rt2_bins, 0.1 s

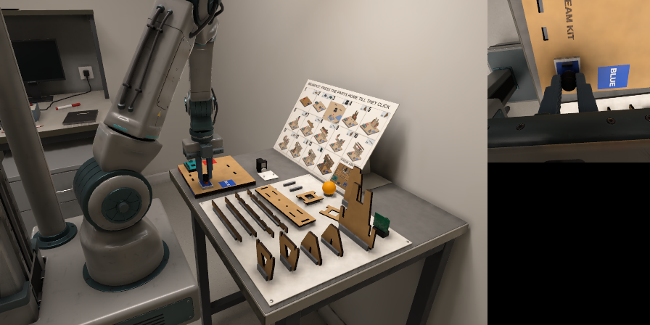R 322 282 917, 1 1 -100, 100 -2 1, 18. Base. Camera 63 -554 1370, 38 82 -43, 90 -43 -1

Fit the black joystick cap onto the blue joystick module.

0 128 128 129 128 129 127 191 128 128 128
